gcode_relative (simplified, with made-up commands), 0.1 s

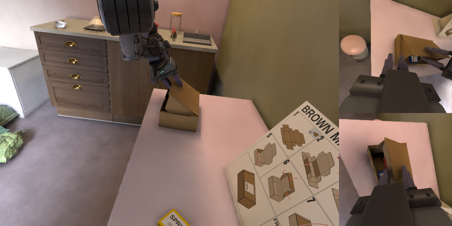R 202 17 128, 51 39 -77, 84 -3 54, 35. L 161 166 158, 69 -26 -68, -13 -96 23, 18. Base. Camera 281 -773 474, -10 85 -52, 98 17 10

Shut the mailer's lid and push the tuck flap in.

T1 G91 G1 X-3.1 Y-0.7 Z-6.3 A0.0 B-1.8 C0.0 S41.5
T2 G91 G1 X0.0 Y0.0 Z0.0 A0.0 B0.2 C0.0 S18.1
